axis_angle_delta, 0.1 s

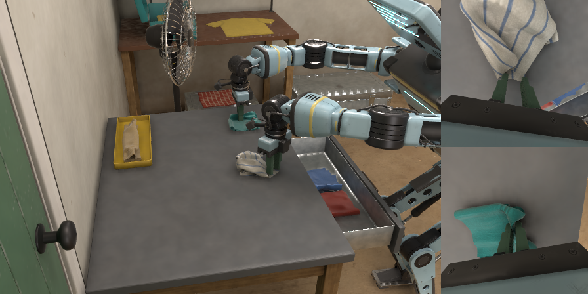R 673 -370 775, -1 2 -100, 0 -100 -2, 7. L 645 2 784, 0 1 -100, -80 -59 -1, 26. Base. Camera 982 1066 1554, -13 -84 -53, -99 17 -2

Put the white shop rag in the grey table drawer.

right position: 0.0 0.1 -0.5; rotation: -0.25 0.83 0.51 0.2; gripper: 0.5
left position: 0.1 0.1 -0.7; rotation: 0.15 0.81 -0.57 0.2
base: 0.0 0.0 0.0
